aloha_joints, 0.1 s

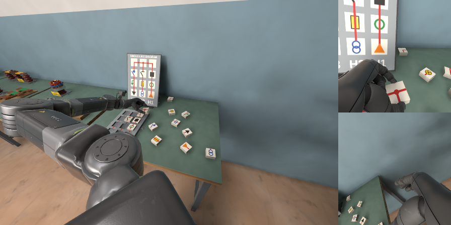R joints 73 41 -35 107 -90 73 -100, 459 -61 373, -22 87 -45, 97 14 -20, 96, tips 15 -12 123, 21 106 124, 4 106 125, -13 107 122, -28 104 102. L joints 85 126 -112 90 -13 29 147, 225 665 81, 55 -45 -71, -68 -73 -6, 24, tips 15 -20 124, 15 -73 125, 7 -45 63, -10 -42 56, -22 -42 51. Torso joints 296. Base. Head 57 39. Camera 55 74 547, 40 65 -64, 84 -54 -3
[1.487, 2.202, -1.948, 1.563, -0.221, 0.505, 2.560, 0.25, 0.015, -0.020, 0.124, 0.015, -0.073, 0.125, 0.007, -0.045, 0.063, -0.010, -0.042, 0.056, -0.022, -0.042, 0.051, 1.281, 0.712, -0.613, 1.876, -1.564, 1.273, -1.745, 1.00, 0.015, -0.012, 0.123, 0.021, 0.106, 0.124, 0.004, 0.106, 0.125, -0.013, 0.107, 0.122, -0.028, 0.104, 0.102, 0.296, 0.000, 0.000, 0.000, 0.999, 0.679]

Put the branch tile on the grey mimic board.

[1.445, 2.177, -1.923, 1.392, -0.266, 0.642, 2.476, 0.09, 0.016, -0.039, 0.120, 0.017, -0.055, 0.121, 0.007, -0.045, 0.063, -0.010, -0.042, 0.056, -0.022, -0.042, 0.051, 1.281, 0.711, -0.613, 1.876, -1.564, 1.273, -1.745, 1.00, 0.015, -0.012, 0.123, 0.021, 0.106, 0.124, 0.004, 0.106, 0.125, -0.013, 0.107, 0.122, -0.028, 0.104, 0.102, 0.296, 0.000, 0.000, 0.000, 0.997, 0.679]
